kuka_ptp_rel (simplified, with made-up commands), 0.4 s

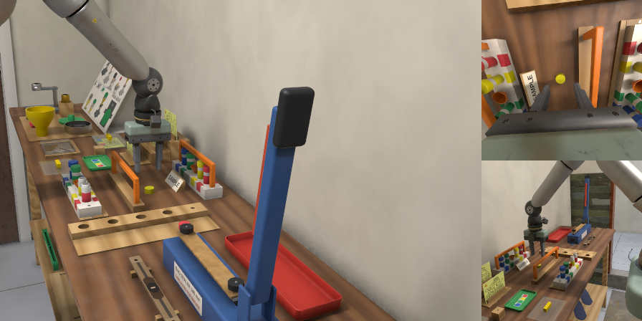R joints 13 40 13 99 -12 43 -84, 574 -36 76, -1 0 -100, -100 0 1, 46. Torso joints 482. Base. Camera 191 -1245 537, 45 83 -33, 88 -47 5

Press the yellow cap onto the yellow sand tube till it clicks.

PTP_REL {A1 -0.32, A2 2.28, A3 -0.47, A4 -0.43, A5 -0.58, A6 -1.81, A7 0.35}
